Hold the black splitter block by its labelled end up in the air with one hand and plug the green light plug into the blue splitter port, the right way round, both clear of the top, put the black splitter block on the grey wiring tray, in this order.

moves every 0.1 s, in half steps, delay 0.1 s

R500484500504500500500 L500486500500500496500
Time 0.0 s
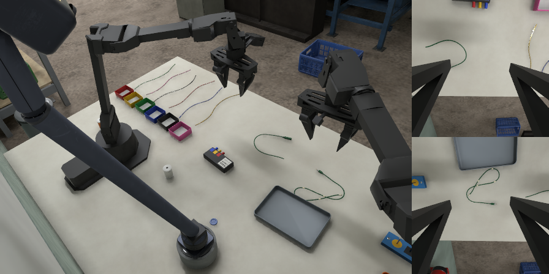C544 R555641389500600498431501572066 L507644452498600500431499573066

R502484501505506503500 L500494496501506498500
R504486500509514505492 L498506490504514502500
R509496505514532512500 L494518477507530508500
R518510509520552517492 L489530461511548514500
R524520515523572525500 L484538443512566520500
R530530520524586532492 L482544430514580525500
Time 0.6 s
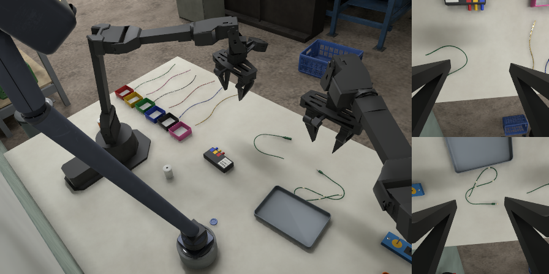C544 R556644389496600501442496582050 L506647449495600503442494581066

R531536523521594538500 L484546422513588527500
R530536524518596543493 L490544419512590529500
R530544524513594545500 L492544419509590531500
R529558526507594548492 L490546419505588534500
R530564529502592553500 L489548420503588538500
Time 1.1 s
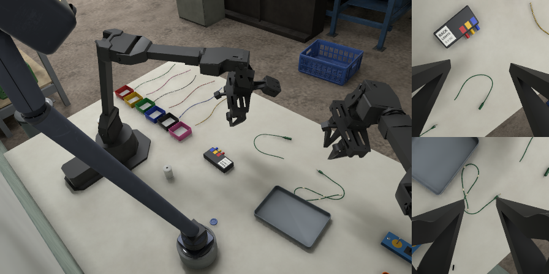C544 R562657394478596519507482598035 L503658434481596518502482598066

R529566531499592555494 L486552421501586541500
R530574529496586556500 L485556429500578540500
R528574524494578555500 L484562438499568538500
R525572517494562546500 L485564459498550530500
R519568512497542532500 L484566478498532521500
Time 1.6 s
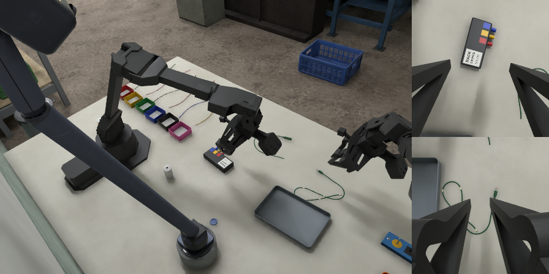C544 R567672399461585535567500574021 L500671419468589533562492578066

R511556505499524520500 L487554495499516511500
R503540504500512509500 L491542504500506504500
R501522503 L496524503
R503508504
L502502501
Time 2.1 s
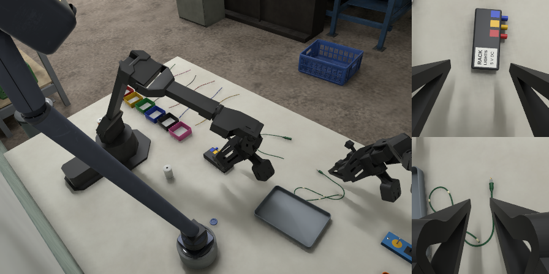C544 R570684400456580541579513560021 L497682416464585538572500569066

hold
hold
R503496511504502502500 L508500502501500498500
R504496522503504504500 L515504506
R506502537504506506500 L517518511503500499500
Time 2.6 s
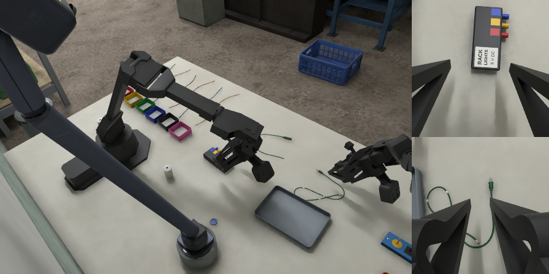C544 R569685400455580541579513560021 L497683417464585538573500569066

R503508551503506508500 L511534517504500502500
R496516552500506509500 L502542521505500503500
R492520547 L496542521
R485516537503502504500 L493532519
R484508528 L495518513501498498500
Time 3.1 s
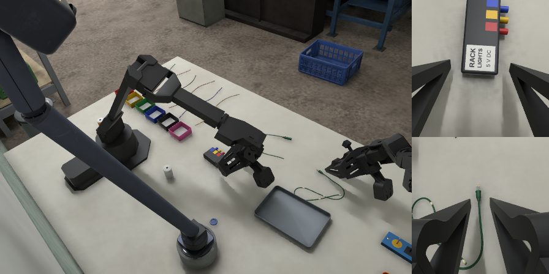C544 R570691407453578541580518557021 L497691420462583540573500569066

R489498521 L499506511500498496500
L501500507
hold
R499486515
L504490502499500497497
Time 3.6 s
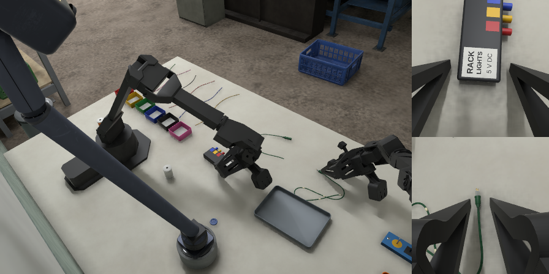C544 R568693408453578541580519557021 L496694421462583540572500569066

R493490510504500500500 L504488502
R485498503502502501500 L504486502497500496492
R482506500499502502500 L502486501
R481512497 L499486502495500497500
R487514500 L499486502
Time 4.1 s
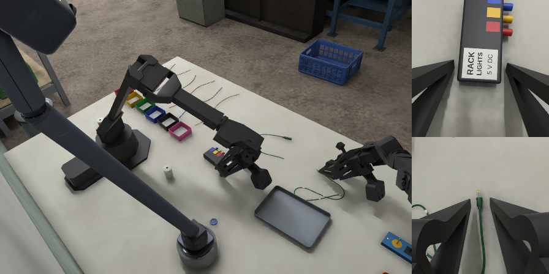C544 R566694409453578541580519556021 L496694421461583540573500569058

R493510501 L501484503
R495510502
R495510502501500498500 L506480501496500494497
hold
hold
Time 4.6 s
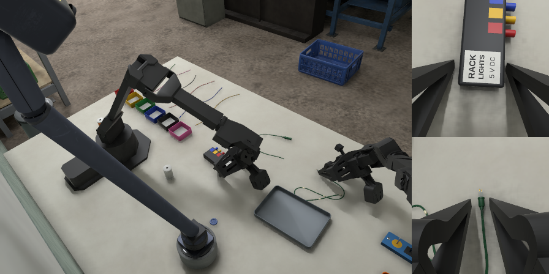C544 R566695408453578541580519556020 L495695421461583540573501569055

hold
hold
R493508501501500498480 L504480500496498494460
L504480500496498494460
R490508497 L504478497496500494460
L505478498496500494490
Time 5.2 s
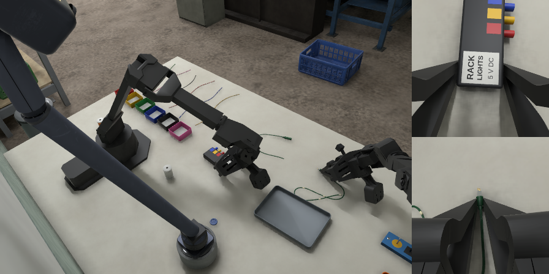C544 R567695409454578543581518555006 L495695422461583540573501569043

L506478496496500494490
L506478496496500494490
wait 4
R489482503503498499500 L512462495
R492460512506498496500 L517442493496502491500
R493442514508498497500 L521412490489508490500
R491426513 L527390487482520491500
R488412510511496497500 L537390481472542493500
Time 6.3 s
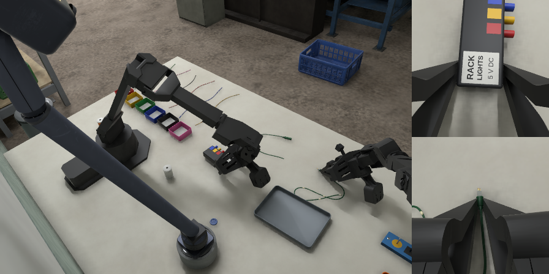C544 R566695409454578542582518555006 L495691422461583539574502568043

R483408503514496494500 L549402475464562495500
R469412500520490488500 L555418472460574495500
R451418495525486481500 L556428470461580493500
R436428494531484475500 L557432468463582490500
R428434495534482473500 L557434468465584489500
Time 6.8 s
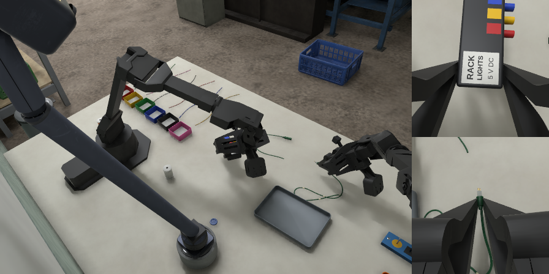C544 R562685408456578544580511559006 L502679418474590533594517529043

R428440495533484474500 L555434467469586486500
R435444500529486479500 L555434467472586485500
R446454513522490484500 L555434467475584483500
R454462524517494489500 L552434468480580483500
R465468529 L545436474484568483500
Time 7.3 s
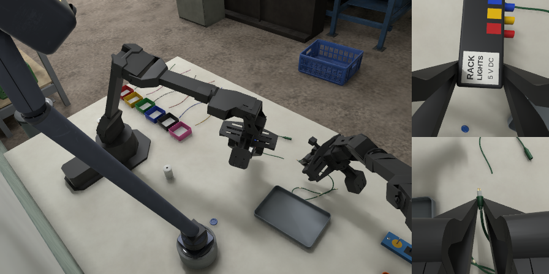C544 R549679407463577552572489568006 L512673413492597524592516465043

R475466532 L539438477487556482500
R484474528 L530444481489540483500
R489480521 L523448485492528485500
hold
R494482515 L513456493495508488500
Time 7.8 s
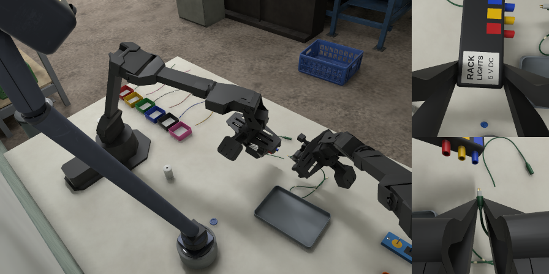C544 R544677410464576554571485568006 L518669410504598518572509431043

hold
L510458494495502488500
hold
R490482511 L504460493494498490500
R484484510 L498460490495498493500
R475484510 L495462488494496495500
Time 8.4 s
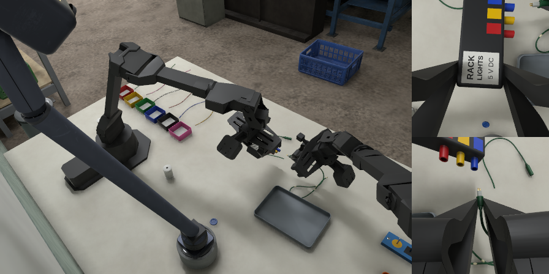C544 R543677410464576555571484568006 L518669409505598517570509429043

R469484509505502503500 L491464487494496495500
R465482507 L490464484493496496500
R465482507 L489464486495496497500
R469484504504502502500 L489464486495496497500
R472484506 L491464487496496495500
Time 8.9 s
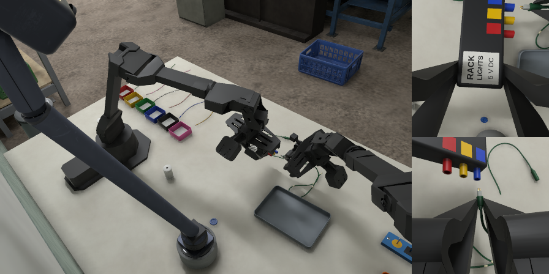C544 R538677410464575555572485567006 L516669408503599516572509431043

R479484505 L495464488494496495500
R486484506
L499464493
R494482508
hold
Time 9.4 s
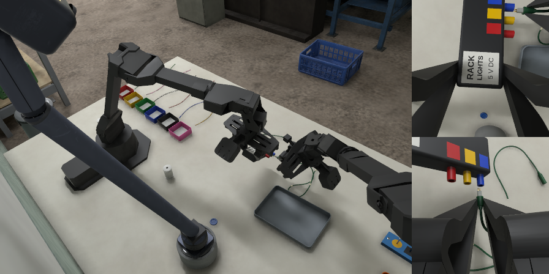C544 R534677410464575555573486567006 L515669406500599515573510433043

hold
R496480512505500503500 L503464499496502494500
R498476513506502505500 L503464504498502495500
R496476512 L502464501496504494500
R495478511 L504464497
R491478509 L506464492494504490500
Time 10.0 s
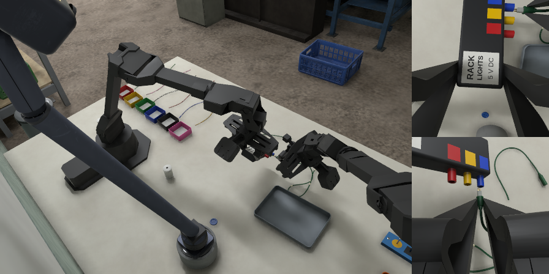C544 R534676410463575555573486567006 L514669407500599516573511432043

R487478509 L507462486492506489500
R476476508507500504500 L509462478491512487500
R470474507 L510462471491516487500
L508462471
R469476504
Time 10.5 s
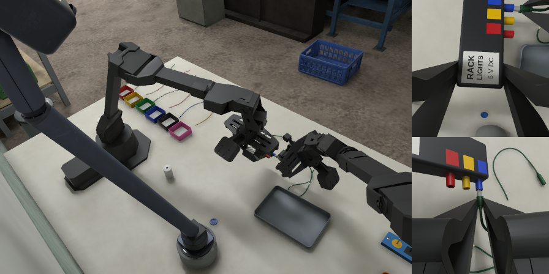C544 R534676411464574556574487565006 L515669406501599514572509432043

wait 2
R461474502507494504500 L505460464493522487500
R450472501506494505500 L508458454494528486500
R441470501 L506458445492534485500
R430468500508494506500 L502458434490538484500
R422466498 L502458427488540485500
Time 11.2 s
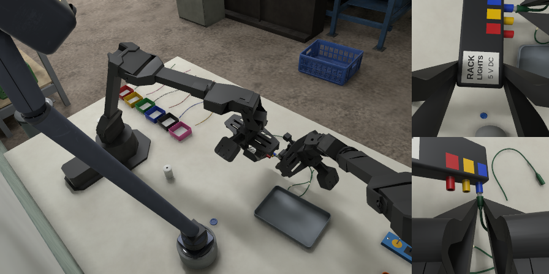C544 R534676411464574557576488564006 L516669406502599514572509431043

R416464497509488505500 L502456422486540484500
R422464498509488505500 L504456426487538482500
R428464499509486505500 L510456431488536480500
R434462502511486505500 L517456437489536478500
R436462503511486505500 L518456439489534478500
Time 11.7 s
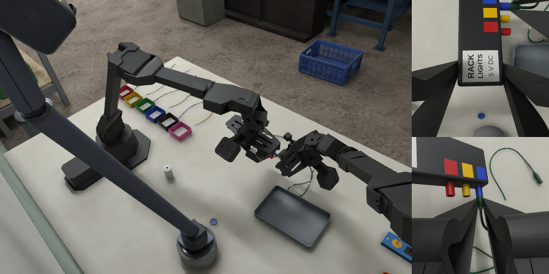C544 R535676412465574558576486563006 L517668405505599512571505429044

L515456440
L509456439491534482500
hold
hold
R422466498 L500468439494532490500
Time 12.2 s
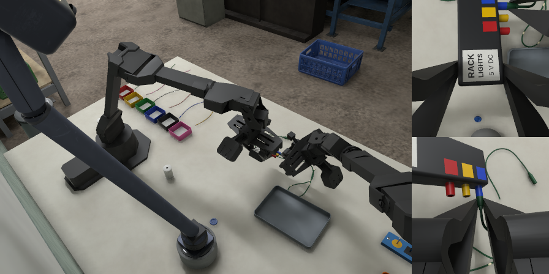C544 R537676412465573558575485564006 L519668405509599512571502430044

R428468497505490507500 L497478445496528495500
R437470497505492507500 L492482458496520498500
R450474497504494506500 L490484472499512502500
R465480498502498505500 L486486488500504504500
R479484496500500504500 L487488504503496508500
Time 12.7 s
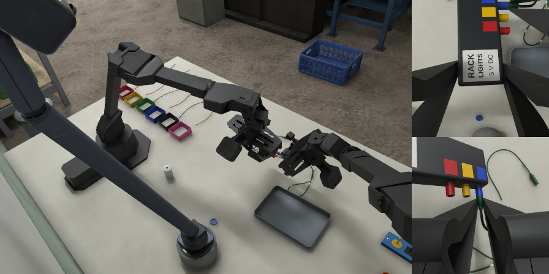C544 R536676412464573558575486564006 L518668405507599512570504429044

R491486500 L489488512502494505500
R499486502501502503500 L496490516501492503500
R502482505502500501500 L506488510499494497500
R499480506 L511488505498498495500
R499480506504500502500 L512488504
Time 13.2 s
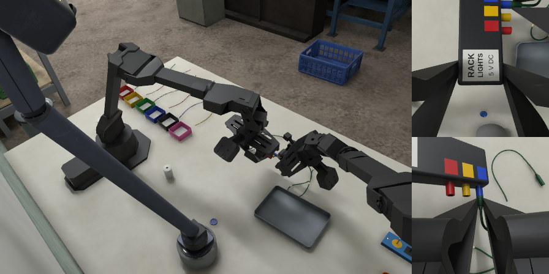C544 R534676411463574557576488564006 L516668405503599513570508429044

hold
hold
hold
R496480507504500502516
hold
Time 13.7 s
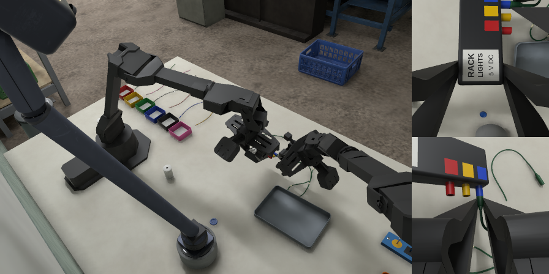C544 R534676411463574557575488564006 L516668405503599513570507429043

L510488503
R496480507
R497478505
R502466496
R508452484
R524428472504502502500 L507488499
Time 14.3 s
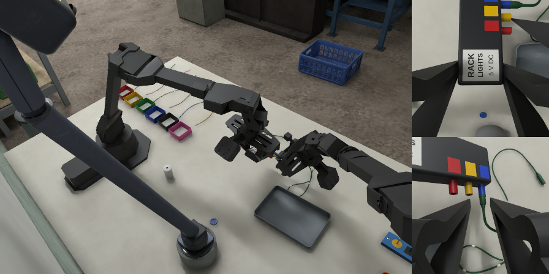C544 R534676411463574556575489565022 L516668405503599513570507429043

R543400468505504503500 L510488498498502495500
R573384481507510508500 L515486492499504493500
R594382496505514512500 L525486481499510488500
R599398504504516513500 L551490466501522480500
R589412510504516513500 L574496448501536471500
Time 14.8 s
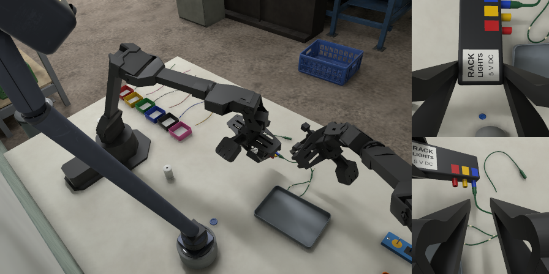C544 R545663406463574556579493561022 L518668405505599514569506428043

R565428509 L598504427504552462500
R542440506506506505500 L609512410505566455500
R522448505507504504500 L598526397506586454500
L573534392508600454500
L535522401505602455500
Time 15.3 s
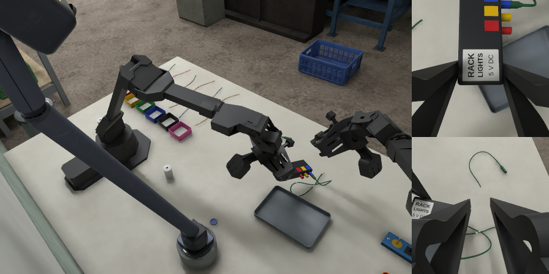C544 R556658406463573557583499556022 L536674390534594508531497405043

L499512419501596458500
L468504448497582467500
L453484474492566471500
L453478492491546478500
L462478501492530485500
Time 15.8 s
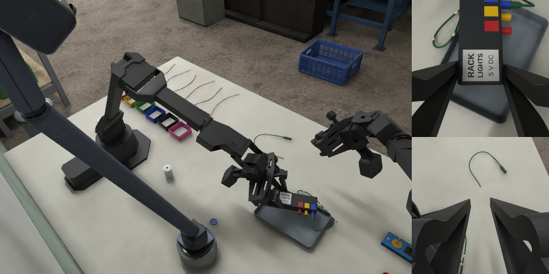C544 R556657406463573557583499556022 L532684378549586484468501405043

L479472502
L493464501493506492500
hold
hold
hold
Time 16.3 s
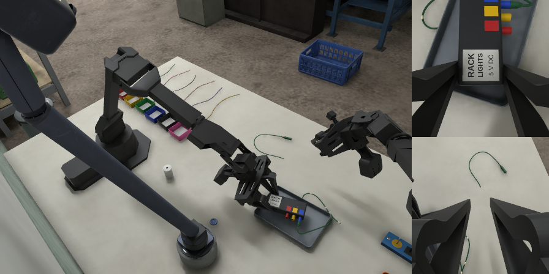C544 R556657406463573557583499556022 L527687378549585478459500409043

hold
L520472497496498491500
L529490497497494492500
L526514498498494495500
L515536501501496498500
L508536502
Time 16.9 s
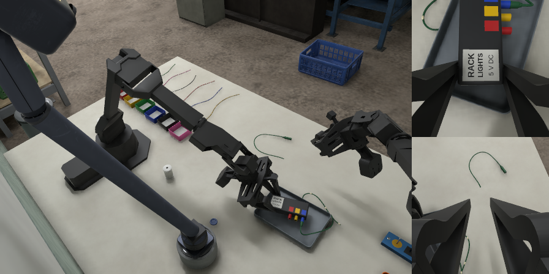C544 R556657406463573557583499556022 L529690378550584479461500408043

L506524501
L506512501
L504502500
hold
hold
L507478495497500496500
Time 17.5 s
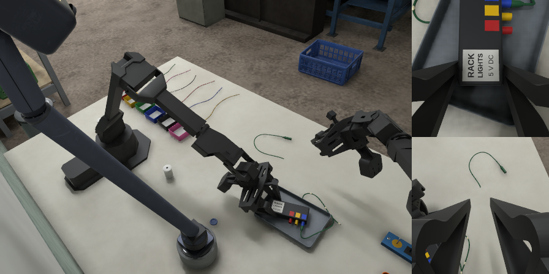C544 R556657406463573557583499556022 L530694378550584479462500408043

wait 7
L507478495498500495512
hold
hold
hold
L505478494497502496463
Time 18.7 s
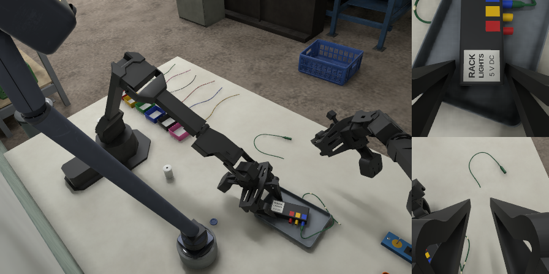C544 R556657406463573557583499556022 L530694378551584480462501408055

L503468495499502497500
L497452496497502496500
L492426498496500494507
L485400499495502493511
L483374498494502490500
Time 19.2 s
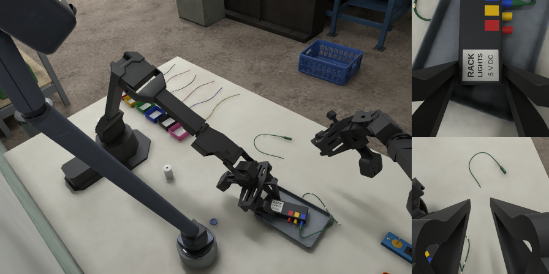C544 R556657406463573557583499556022 L529693379549585480461501408049

L485364499494502490500
L487366500494500490500
L490374502
L494392499
L498408495
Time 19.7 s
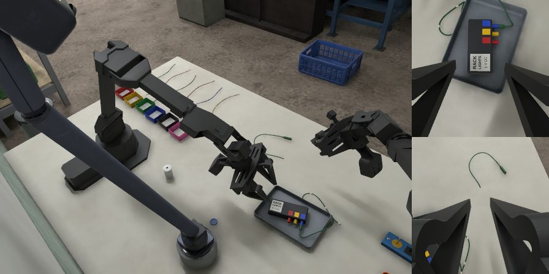C544 R556657406463573557583499556022 L525675380551584479461501408055

L502428492
hold
L505450491
hold
hold
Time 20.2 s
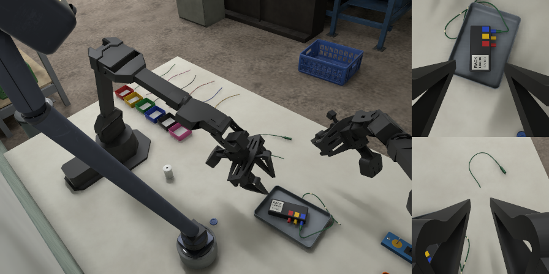C544 R556657406463573557583499556022 L524669380551584480461501408055

hold
hold
hold
hold
hold
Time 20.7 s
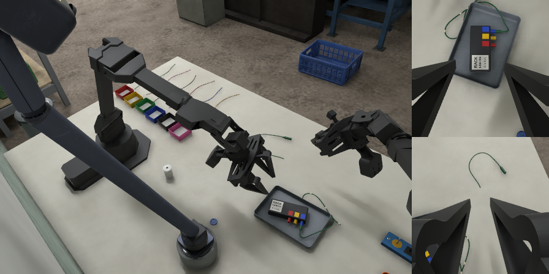C544 R556657406463573557583499556022 L524669380551584480461501408055

hold
hold
hold
hold
hold
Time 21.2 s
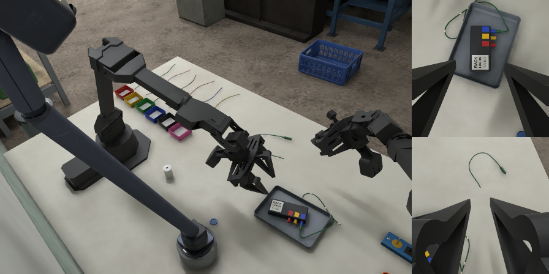C544 R556657406463573557583499556022 L524669380551584480461501408055

done
